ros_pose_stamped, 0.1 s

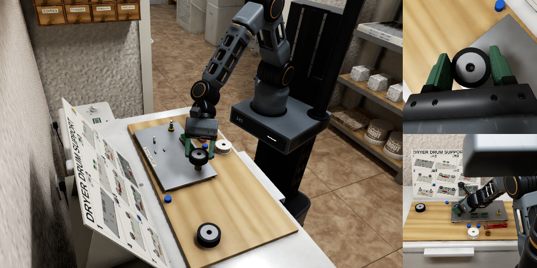R 570 124 87, 56 52 -64, 69 -73 0, 56. Camera 1056 629 657, -57 -58 -58, -74 67 6
pose: {position: {x: 0.5697, y: 0.1238, z: 0.0868}, orientation: {x: -0.842, y: -0.335, z: -0.393, w: 0.155}}
gripper: {position: 0.0564}

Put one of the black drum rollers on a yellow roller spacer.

pose: {position: {x: 0.5697, y: 0.1239, z: 0.0808}, orientation: {x: -0.842, y: -0.335, z: -0.393, w: 0.155}}
gripper: {position: 0.0467}
